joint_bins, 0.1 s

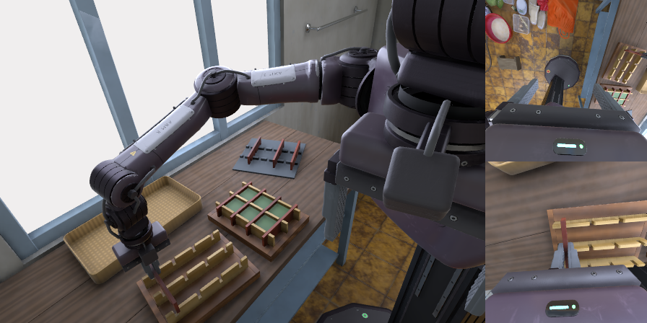R joints 89 26 -109 60 -72 8 14, 596 -214 111, 0 -1 -100, -92 -39 1, 7. L joints 170 40 -116 127 -82 63 -160, 300 155 485, 0 0 -100, 53 -85 0, 110. Torso joints 733. Base. Camera 461 280 714, -19 -80 -57, -95 29 -9

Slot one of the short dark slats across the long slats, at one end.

128 127 128 127 128 128 128 0 128 128 128 128 128 128 128 255 128 128 128 128
